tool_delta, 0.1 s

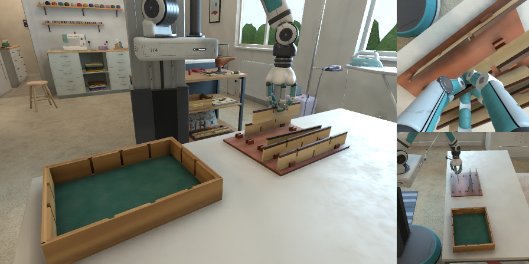R 295 251 826, 0 100 0, 52 0 -85, 6, tips 0 -1 145, 9 -2 148, 7 14 145, -6 15 145, -9 -1 148. Base. Camera 366, 0 39 92, 100 0 0

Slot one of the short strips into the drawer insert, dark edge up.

R457505478500499487517t500523481i463511465m484470474r514470475l537509466 B500500500
